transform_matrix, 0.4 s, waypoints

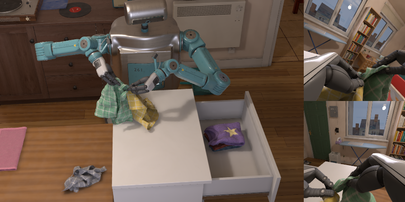R 490 -139 446, 16 63 -76, 99 -10 12, 0, tips 19 44 124, 22 56 127, 5 36 119. L 483 -80 402, 0 -95 -30, -100 0 -1, 0, tips 21 -40 124, 22 -53 127, 5 -38 120. Base. Camera 1986 -29 1600, -76 2 -65, 5 100 -2
right matrix: 0.000 0.988 0.156 0.490 0.771 -0.099 0.629 -0.139 0.636 0.120 -0.762 0.446; gripper: 0.000; thumb: 0.019 0.044 0.124; index: 0.022 0.056 0.127; middle: 0.005 0.036 0.119
left matrix: -0.007 -1.000 -0.003 0.483 -0.298 0.005 -0.955 -0.080 0.955 -0.006 -0.298 0.402; gripper: 0.000; thumb: 0.021 -0.040 0.124; index: 0.022 -0.053 0.127; middle: 0.005 -0.038 0.120
base: 0.000 0.000 0.000

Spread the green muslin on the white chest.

right matrix: 0.003 0.985 0.172 0.493 0.766 -0.113 0.633 -0.147 0.643 0.130 -0.755 0.456; thumb: 0.020 0.076 0.105; index: 0.019 0.025 0.112; middle: 0.005 0.036 0.118
left matrix: 0.001 -1.000 -0.001 0.484 -0.310 0.001 -0.951 -0.076 0.951 0.001 -0.310 0.395; thumb: 0.020 -0.074 0.106; index: 0.018 -0.025 0.112; middle: 0.005 -0.036 0.119
